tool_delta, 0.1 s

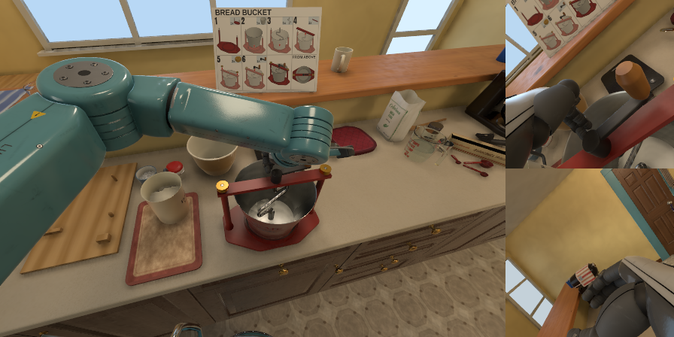R 483 57 354, 8 14 99, 100 0 -8, 40, tips 15 19 124, 21 74 125, 4 74 125. L 59 372 338, 0 100 0, 32 0 -95, 0, tips 32 -92 79, 14 -87 128, 3 -74 125. Base. Head 5 46. Camera 587, 0 72 70, 100 0 0

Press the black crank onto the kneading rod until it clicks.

Rt500501500i500500500m500500500 Lt490573541i503505501m500499500
